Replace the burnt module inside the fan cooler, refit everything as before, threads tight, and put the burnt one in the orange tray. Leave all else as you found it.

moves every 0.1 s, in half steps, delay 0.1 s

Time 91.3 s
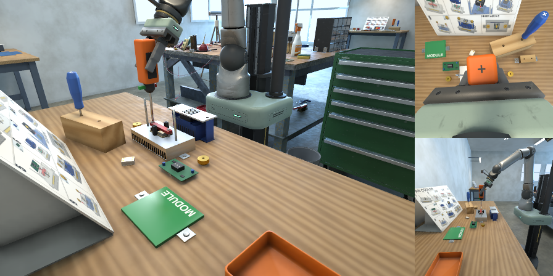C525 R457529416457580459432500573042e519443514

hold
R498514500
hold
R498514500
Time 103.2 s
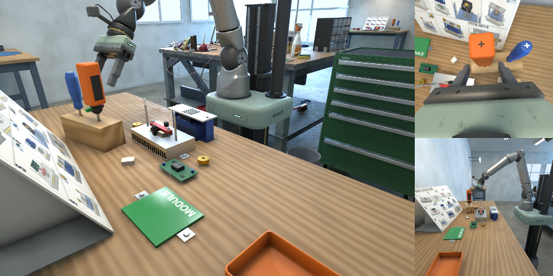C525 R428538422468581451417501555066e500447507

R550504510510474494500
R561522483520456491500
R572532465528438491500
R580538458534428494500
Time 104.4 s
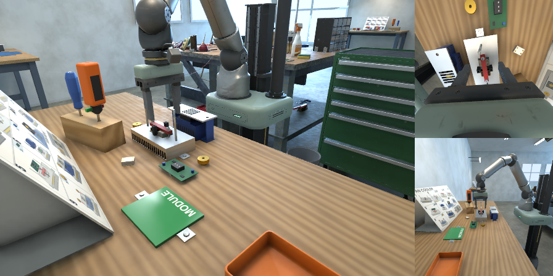C525 R471558405501600499424500435066e492458485

R502542498500496502500
R500524500
hold
hold
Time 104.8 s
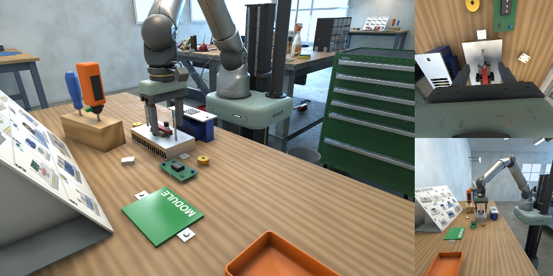C525 R472566404500600500427500432066e491462480

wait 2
R500500500500500500460
R500500500500500500460
R500500500500500500460
R500500500500500500470
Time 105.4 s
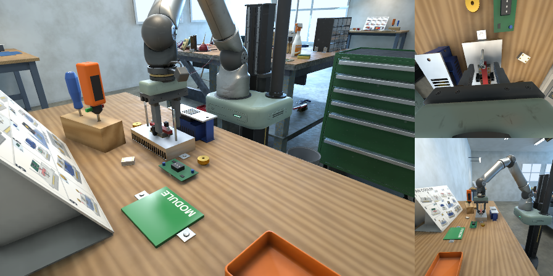C525 R472566404500600500427500432030e491462480

hold
hold
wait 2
R500476500
R500452500
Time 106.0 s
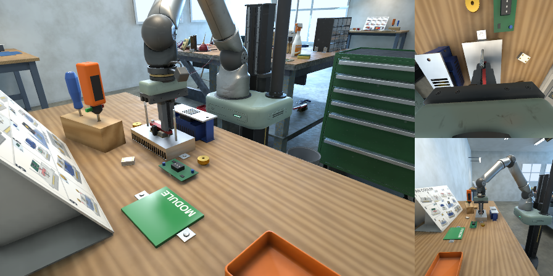C525 R472566404500600500427500432008e491462480

R500440502
R496438504500504500500
R486436509500512500500
R473438519500522500500
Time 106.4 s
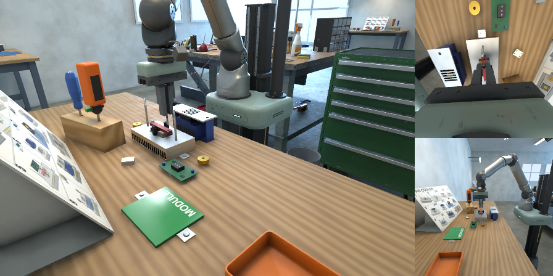C525 R472553405500600500426500433008e493458485

R451452532500538500500
R434466545500552500500
R417478558502564498500
R407484566502574498500
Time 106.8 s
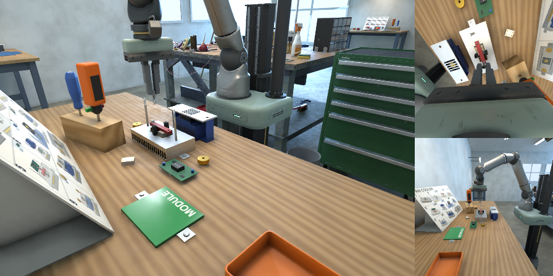C525 R461542411500600500410499456008e495454491

R401486568500578500500
R403486568500578502500
R409494566500574502500
R415506560500568500500
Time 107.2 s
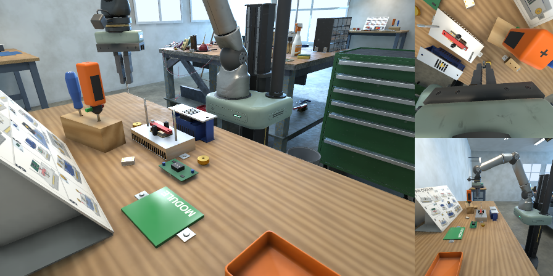C525 R440539427500600500401500514008e492453496

R426520553500560500500
R436532543502550500500
R446548536502542500500
R457562530500534502500
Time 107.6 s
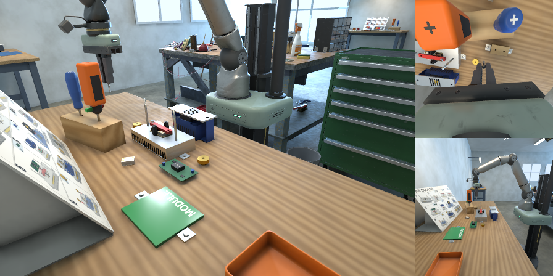C525 R422544440500600501420500561008e485456496

R471574521500524502500
R481580513500516500500
R490570508500508500500
R496550504
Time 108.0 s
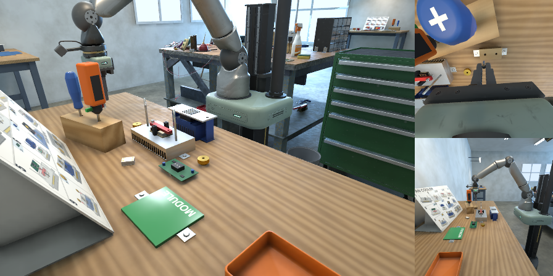C525 R416559444500600501431500573008e480460493

R500524500
hold
hold
R500500500
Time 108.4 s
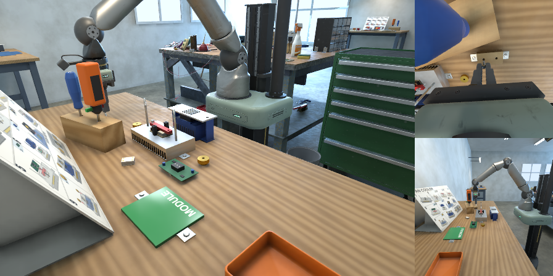C525 R416565444500600500432500573008e478462492

hold
R500502500
R498506500
R498510500
R498510500
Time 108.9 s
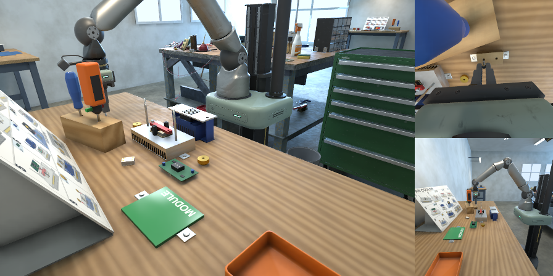C525 R416566444500600500432500573008e478462492

R500512500
R500512500
R500512500
R500512500
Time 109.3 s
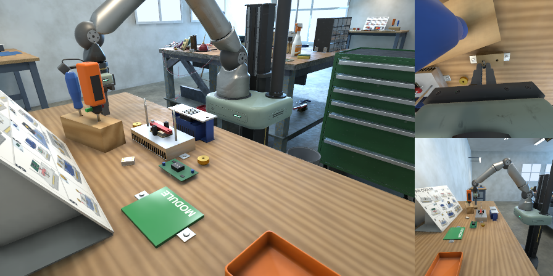C525 R416569444500600500432500573008e477463491

R500512500
R500510500
R500510500
R500510500
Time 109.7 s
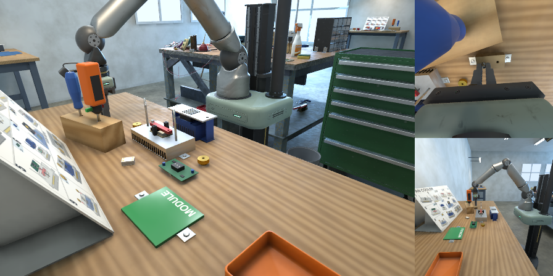C525 R415571444500600500432500573008e476464490

R500508500
hold
R500500500
hold
R500500500500500500519
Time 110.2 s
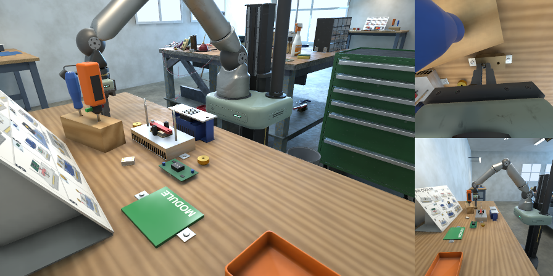C525 R416573444500600500432500573008e476465490

hold
hold
hold
hold
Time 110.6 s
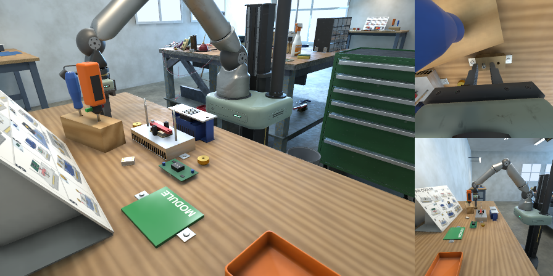C525 R416573444500600500432500573027e476465490

hold
hold
hold
hold
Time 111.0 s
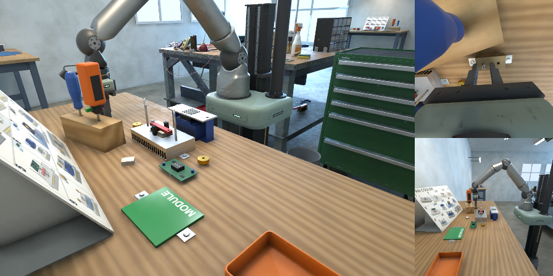C525 R416573444500600500432500573027e476465490

hold
R500496500
R500470500
R502438498
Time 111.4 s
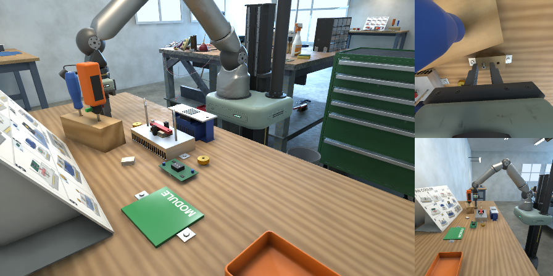C525 R416572444500600500432500573027e476464490

R506414496500496500500
R512406491500490500500
R523412485500482500500
R531422479500474498500
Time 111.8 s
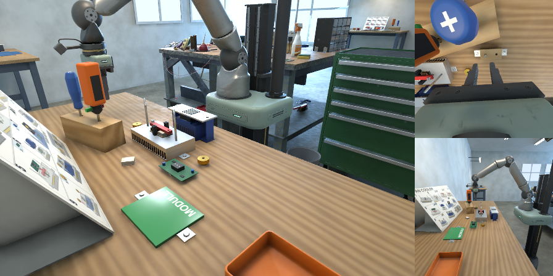C525 R418553442500600500428500570027e482459494

R541436472500464498500
R552450466500458500500
R562466459500450500500
R568478453500442500500
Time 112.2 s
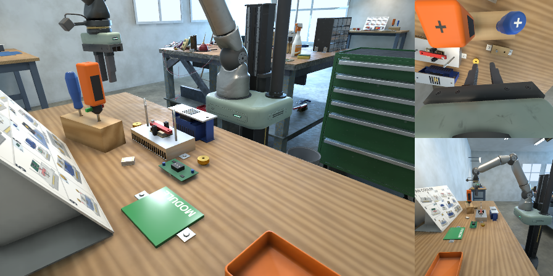C525 R428539436500600500411500546027e488455497

R578494445500432500500
R589504440500426500500
R595516436500420500500
R597524436500418500500
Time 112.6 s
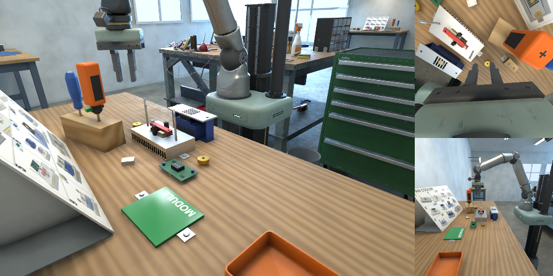C525 R446539423500600500400500494027e493453496

R589534442500426500500
R576544447500436498500
R558558461500450498500
R541570474500466500500
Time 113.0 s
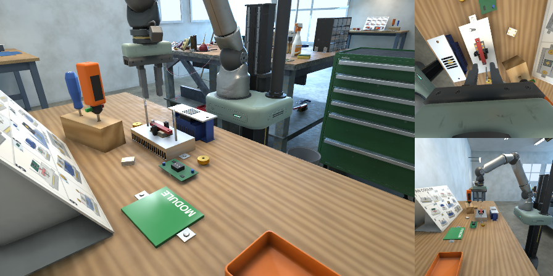C525 R464547411500600500418500443027e494455490

R525574485500482500500
R510572492498492500500
R502560498
R500544500
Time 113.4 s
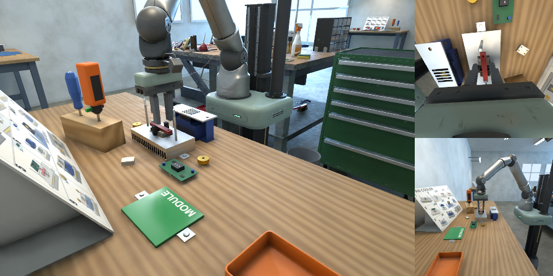C525 R469563408500600500426500432027e491459484

R500524500500500500500
hold
hold
hold
R500500500500500500473
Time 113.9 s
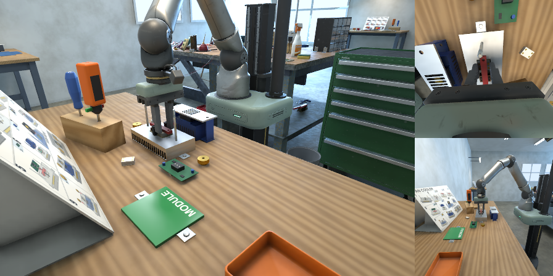C525 R469568408500600500426500432027e490461482

hold
hold
hold
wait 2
R500478500
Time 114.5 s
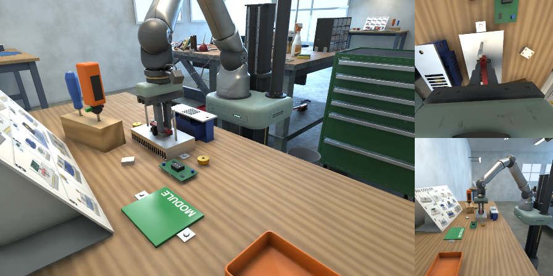C525 R469568408500600500426500432013e490461482

R500456500
R500448500
R500448500
R500434500
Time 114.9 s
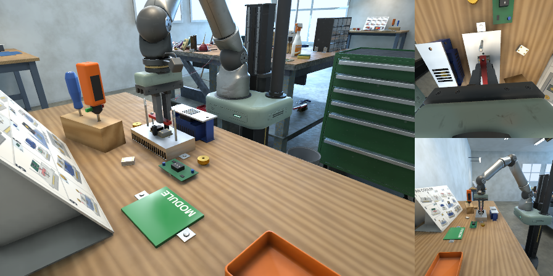C525 R469560408500600500426500432013e492459484

R502416498
R512412497
R524416491
R543426484
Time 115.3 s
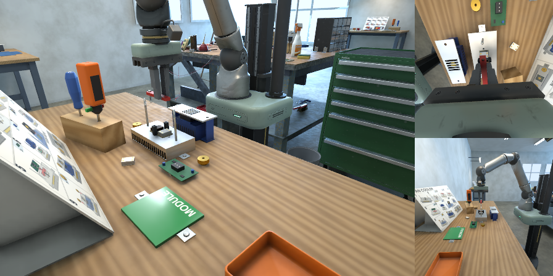C525 R470543407500600500426500432013e496455489

R557438477
R575454469
R590470466
R592492464
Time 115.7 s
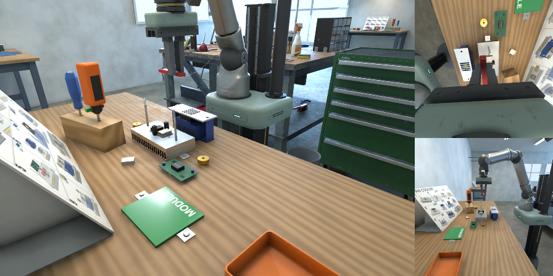C525 R482529402500600500426500432013e501453489

R584512468
R567536473
R549556480
R529582489
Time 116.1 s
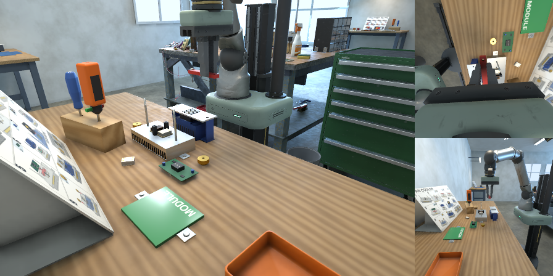C525 R501531395500600500426500432013e505455483

R514600495
R504612498
R502614500
R502606500
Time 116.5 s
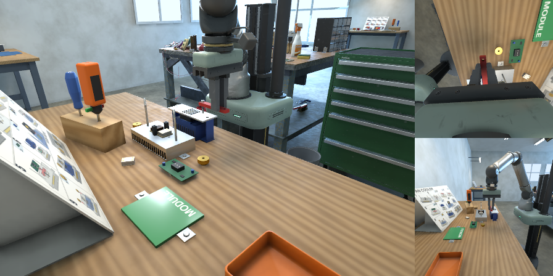C525 R505552393500600500426500432013e504459477

R500592500
R498568500
R500548500
R500538500
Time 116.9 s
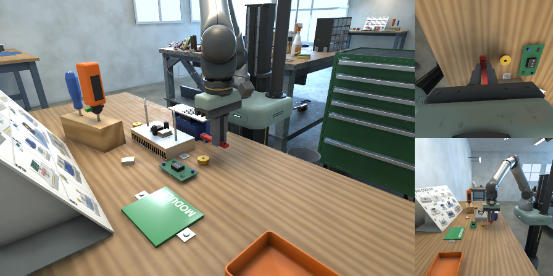C525 R505574393500600500426500432013e501466468

R500534500
R500520500
hold
hold
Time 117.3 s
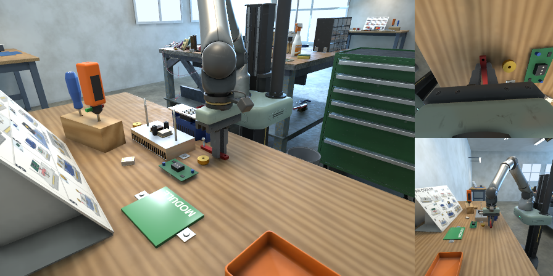C525 R505580393500600500426500432013e501468466

R500500500500500500514
hold
hold
hold
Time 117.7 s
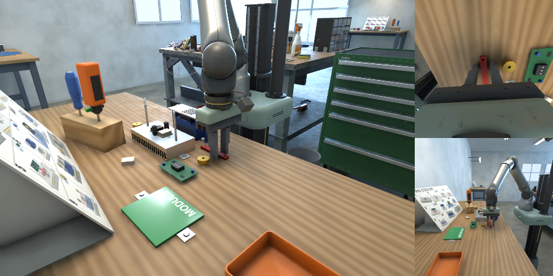C525 R505580393500600500426500432027e501468466

hold
R500472500500500500516
R500444500
R498428502
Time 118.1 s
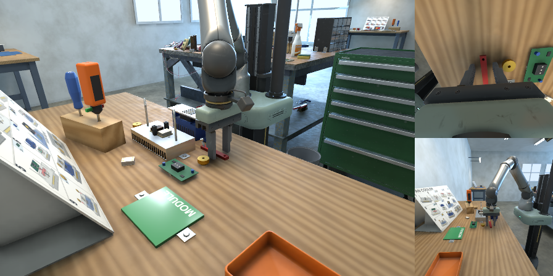C525 R505577393500600500426500432043e501467467

R496422502
R490416506
R479416511
R463426516
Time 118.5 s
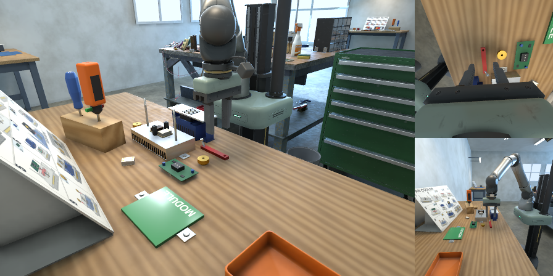C525 R504560394500600500426500432043e503461475

R451440524
R437458531
R426476537
R412492542
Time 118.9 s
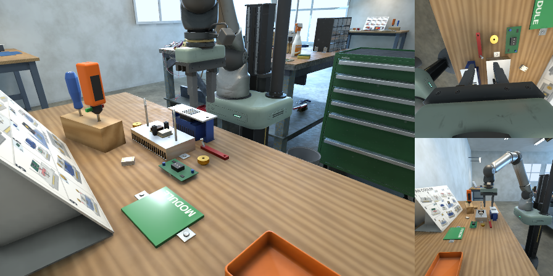C525 R493546399500600500426500432043e502456484

R402504548
R406514546
R416524540
R437540531
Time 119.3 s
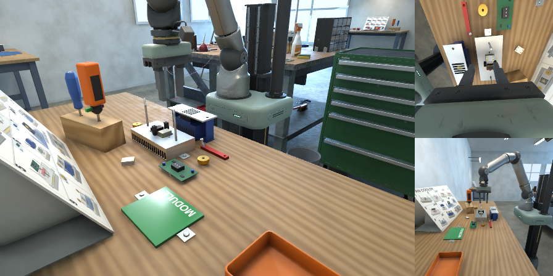C525 R473546409500600500426500432043e496454490

R457552522
R477552511
R490544506
R496524502
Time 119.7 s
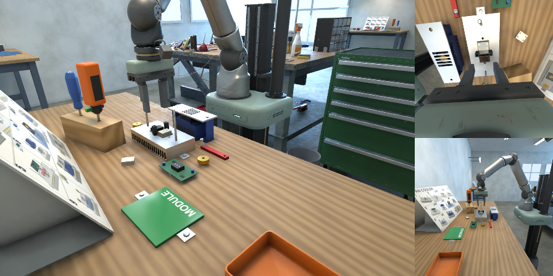C525 R463557415500600500426500432043e491456490

hold
R502500500
hold
R500504500
R500522500
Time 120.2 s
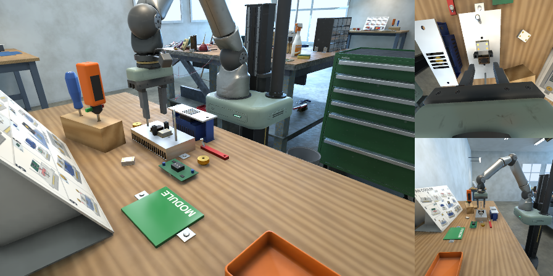C525 R462560415500600500426500432043e490457489

R500540498
R500544498
R500538500
R500524502
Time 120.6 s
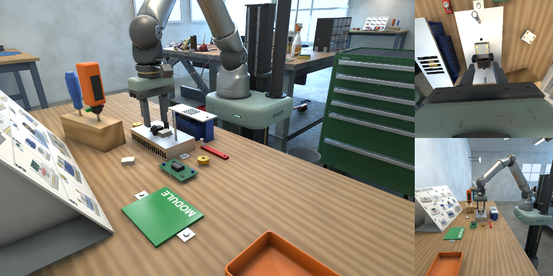C525 R462567414500600500426500432043e488459486

hold
hold
hold
R500500500500500500460
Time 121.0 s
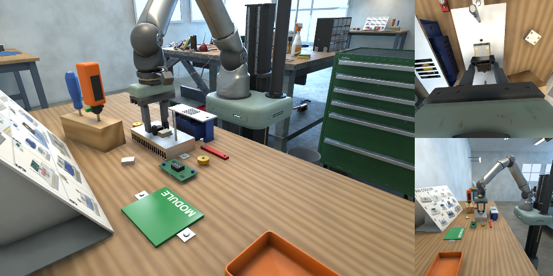C525 R462570415500600500426500432043e487460485

R500500500500500500460
R500500500500500500466
hold
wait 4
R500476500
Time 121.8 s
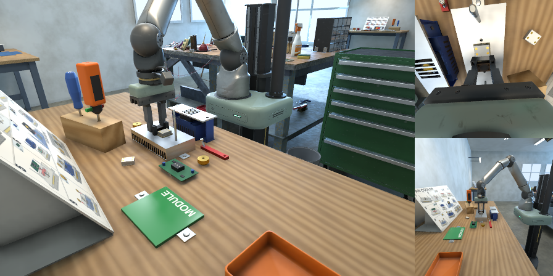C525 R462570415500600500426500432029e487460485

R500454500
R500442500
R500440496
R503434488
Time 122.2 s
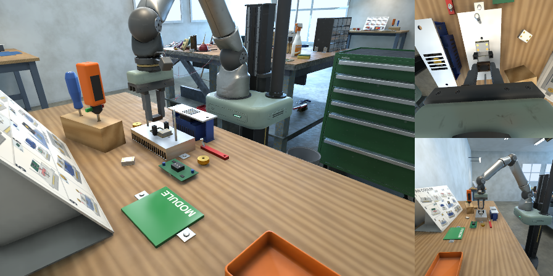C525 R462560415500600500426500432029e490458488

R507434478
R512446460
R515462443
R519484423
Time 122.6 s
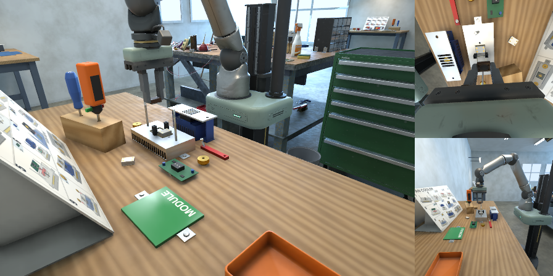C525 R464547408500600500426500432029e492456489

R524502407
R527516395
R529520391
R529522389
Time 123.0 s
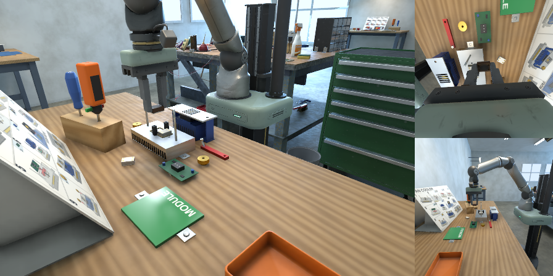C525 R469547387500600501426501432029e490466474

R529524389
R527526397
R524532411
R517544433
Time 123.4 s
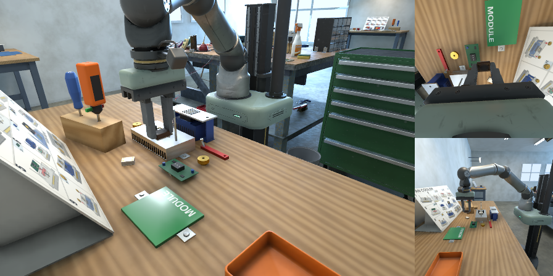C525 R476553363500600501426501432029e493486454

R510556452
R505552474
R505544488
R500522498
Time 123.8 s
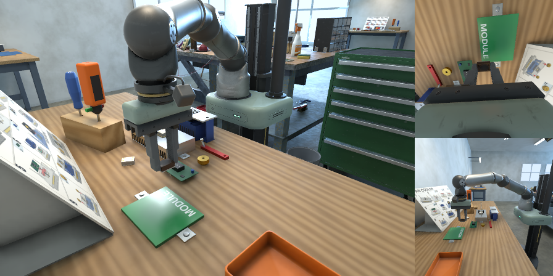C525 R478564354500600500426500432029e496503443

R500508500
hold
R500500500
hold
B500507500
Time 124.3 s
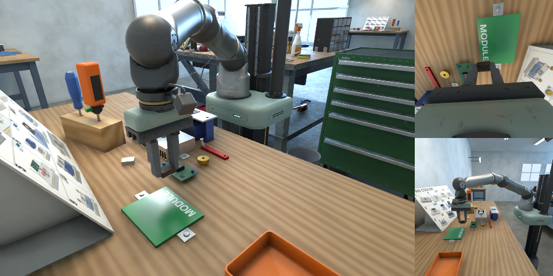C525 R478566354500600500426500432029e496504443

B500518500
B500531500
B500541501
B501550501
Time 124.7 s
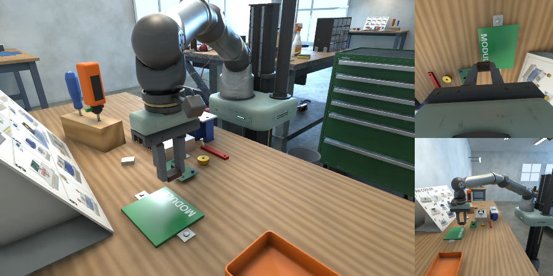C525 R483566349500600500426500432029e501504437

B501557501
B500561500
B500562500
B500561501
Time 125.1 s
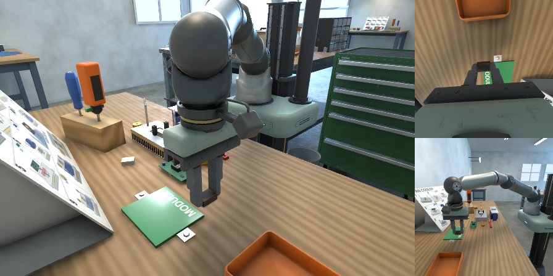C525 R500566331500600500427500432029e518504419

B501557501
B501550500
B500540500
B500530501
